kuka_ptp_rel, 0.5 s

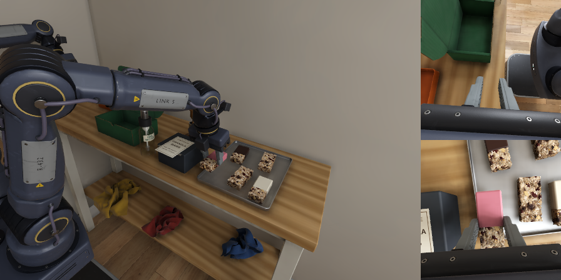R joints 3 7 -23 88 -9 61 -23, 449 -445 75, 31 -2 -95, -5 -100 0, 42. L joints 33 11 36 76 8 94 -86, 429 216 187, 0 -57 -82, -100 0 0, 26. Torso joints 350. Base. Camera -54 -710 460, 76 42 -49, 51 -86 6

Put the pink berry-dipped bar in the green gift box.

R: PTP_REL {A1 -9.83, A2 -4.20, A3 7.08, A4 -5.79, A5 -7.82, A6 13.60, A7 14.58}
R: GRIP(40.5)
